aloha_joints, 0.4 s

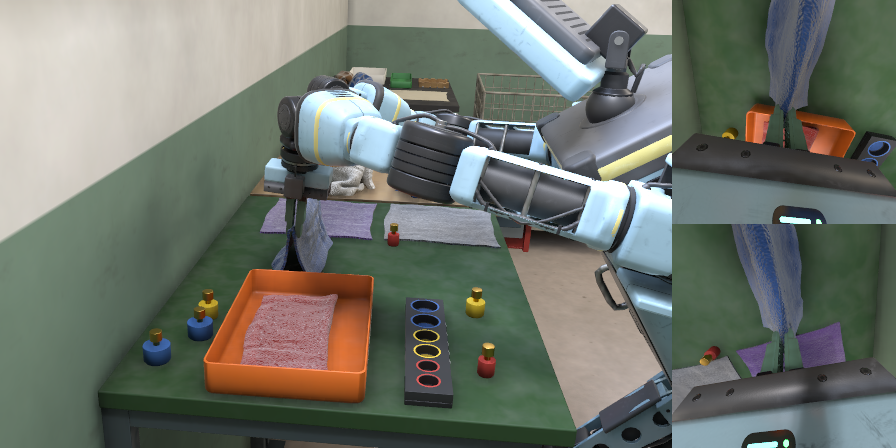R joints 113 34 -60 75 75 -104 125, 637 -257 117, 10 8 -99, 99 1 10, 4. L joints 134 -4 -100 48 -75 84 -38, 633 -37 116, 9 -7 -99, -100 -1 -9, 4. Torso joints 336. Base. Camera 391 1072 530, 14 -93 -33, -99 -16 2
[2.341, -0.074, -1.747, 0.837, -1.313, 1.465, -0.668, 0.04, 1.964, 0.598, -1.040, 1.306, 1.317, -1.820, 2.178, 0.04, 0.336, 0.000, 0.000, 0.000]

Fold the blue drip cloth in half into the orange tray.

[2.439, -0.025, -1.726, 0.940, -1.334, 1.465, -0.616, 0.00, 2.051, 0.614, -1.037, 1.360, 1.334, -1.836, 2.224, 0.00, 0.337, 0.000, 0.000, 0.000]
